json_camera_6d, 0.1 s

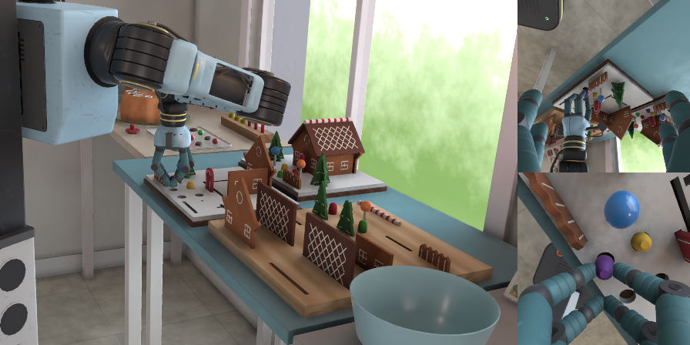R -207 16 1565, -6 96 29, 100 7 -2, 12, tips 19 -13 130, 19 15 130, -19 5 130, -19 -6 130. L -405 -212 1647, 46 88 12, 30 -28 91, 112, tips 19 66 131, 19 -66 131, -19 -66 131, -19 66 131. Base. Camera 1352, 6 -96 -29
{"right": {"position": [-0.207, 0.016, 1.565], "rotation": [0.042, -0.287, 0.957, 0.997, 0.070, -0.023], "gripper": 0.012, "thumb": [0.019, -0.013, 0.130], "index": [0.019, 0.015, 0.130], "middle": [-0.019, 0.005, 0.130], "ring": [-0.019, -0.006, 0.130]}, "left": {"position": [-0.405, -0.212, 1.647], "rotation": [-0.834, 0.386, 0.394, 0.300, -0.282, 0.911], "gripper": 0.112, "thumb": [0.019, 0.066, 0.131], "index": [0.019, -0.066, 0.131], "middle": [-0.019, -0.066, 0.131], "ring": [-0.019, 0.066, 0.131]}, "base": [0.000, 0.000, 0.000]}

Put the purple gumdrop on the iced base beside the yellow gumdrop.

{"right": {"position": [-0.206, 0.017, 1.566], "rotation": [0.042, -0.286, 0.957, 0.997, 0.069, -0.023], "gripper": 0.000, "thumb": [0.019, -0.007, 0.128], "index": [0.019, 0.004, 0.126], "middle": [-0.019, -0.005, 0.125], "ring": [-0.019, 0.004, 0.125]}, "left": {"position": [-0.405, -0.212, 1.647], "rotation": [-0.835, 0.385, 0.394, 0.299, -0.282, 0.911], "gripper": 0.112, "thumb": [0.019, 0.066, 0.131], "index": [0.019, -0.066, 0.131], "middle": [-0.019, -0.066, 0.131], "ring": [-0.019, 0.066, 0.131]}, "base": [0.000, 0.000, 0.000]}
